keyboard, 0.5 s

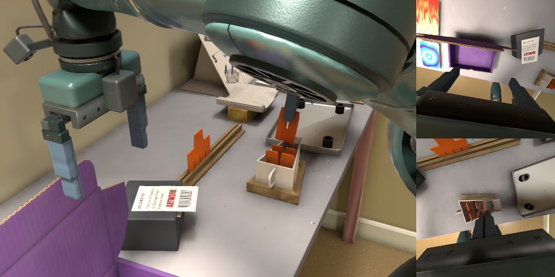R 156 401 816, -12 99 7, 48 -1 88, 2. L -128 268 437, 0 100 0, 47 0 88, 110. Base. Camera 555, -2 48 87, 100 4 0

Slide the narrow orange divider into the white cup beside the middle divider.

R> d3 f5 s3 x2
